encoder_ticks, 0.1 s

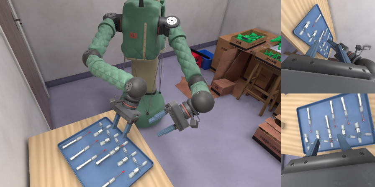R joints 85 -1 -70 51 -139 96 81, 1059 96 126, 44 -29 -85, -59 -81 -3, 60. L joints 63 25 -21 66 -95 78 18, 1063 254 190, 40 -80 -44, -21 -55 81, 59. Torso joints 522. Camera 1546 286 762, -76 -15 -64, -19 98 0
3016,2036,1255,2633,467,3145,2969,60,2765,2336,1806,2799,967,2931,2257,59,522

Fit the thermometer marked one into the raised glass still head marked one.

done
